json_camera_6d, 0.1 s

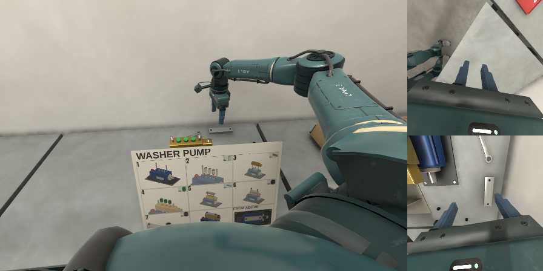R 62 -93 706, 1 72 70, -27 -67 69, 85. L -541 145 307, 0 71 70, -50 -61 62, 28. Base. Head -30 45. Camera 589, 0 -71 -71
{"right": {"position": [0.062, -0.093, 0.706], "rotation": [-0.963, 0.192, -0.189, -0.270, -0.672, 0.690], "gripper": 0.085}, "left": {"position": [-0.541, 0.145, 0.307], "rotation": [-0.868, 0.346, -0.356, -0.496, -0.612, 0.616], "gripper": 0.028}, "base": [0.000, 0.000, 0.000], "head": [-0.519, 0.784]}

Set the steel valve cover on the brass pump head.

{"right": {"position": [0.089, -0.079, 0.760], "rotation": [-0.992, 0.090, -0.086, -0.124, -0.693, 0.710], "gripper": 0.085}, "left": {"position": [-0.541, 0.145, 0.307], "rotation": [-0.868, 0.346, -0.356, -0.496, -0.612, 0.616], "gripper": 0.028}, "base": [0.000, 0.000, 0.000], "head": [-0.519, 0.784]}
